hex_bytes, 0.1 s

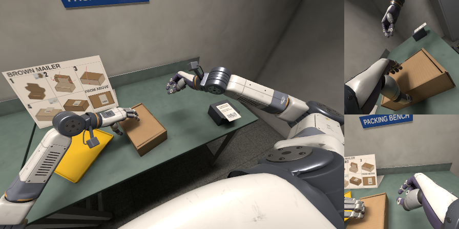R -13 359 456, -71 70 -2, -16 -14 98, 1, tips 13 35 124, 18 58 125, 6 44 74, -10 40 66, -21 39 59. L -198 471 337, 21 95 23, -71 31 -64, 82, tips 15 2 125, 21 -96 125, 4 -95 125, -12 -96 122, -28 -96 106. Base. Head -26 49. Camera 578, 0 76 65, 100 0 0

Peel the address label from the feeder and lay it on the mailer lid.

83382470D7C78128E1FF480B81F7FB7FA7E97F48008008008008008008008008007D581D75A7CA798843241800800800800800800800800800800800800800800800800800800800800
